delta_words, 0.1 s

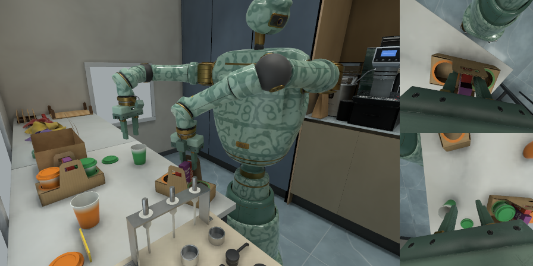R -274 265 769, 0 100 1, -47 1 -88, 43. L -37 349 672, 5 100 8, 87 -1 -49, 35. Base. Camera 456, 0 32 95, 100 -1 0

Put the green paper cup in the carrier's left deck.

R down 5 away 6 ccw 3 open 9 L up 9 near 1 B500500500
